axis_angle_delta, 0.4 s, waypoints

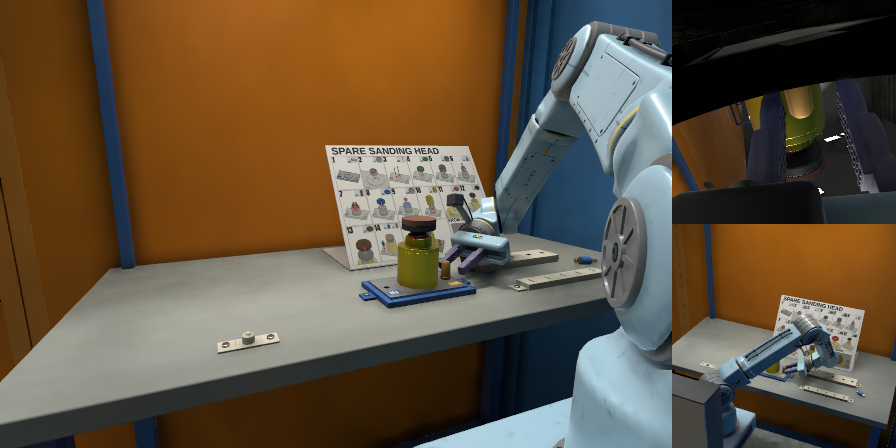R 485 -126 38, -30 88 -36, -95 -32 1, 30. Camera -29 265 229, 93 -31 -18, -32 -95 -1

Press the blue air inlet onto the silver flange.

position: -1.0 -8.0 0.8; rotation: -0.50 -0.29 0.82 25.5
